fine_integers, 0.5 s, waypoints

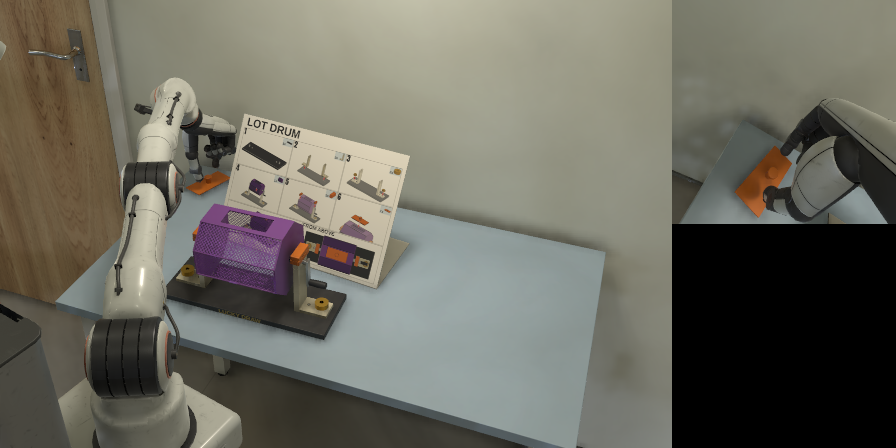R 788 506 54, 0 -1 -100, 99 14 0, 33, tips 22 28 177, 21 105 178, 9 61 105, -14 57 94, -31 56 85. Base. Camera -487 -734 1116, 68 45 -58, 56 -83 1
78769,50582,5416,20605,23670,-91,3325,2170,2846,17654,2146,10456,17820,921,6146,10522,-1384,5699,9366,-3056,5555,8494,0,0,0

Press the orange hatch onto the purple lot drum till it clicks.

78707,50542,3139,20733,23629,-4,2164,2157,3600,17655,2163,9452,17826,921,6174,10484,-1386,5702,9336,-3027,5545,8452,0,-1,0
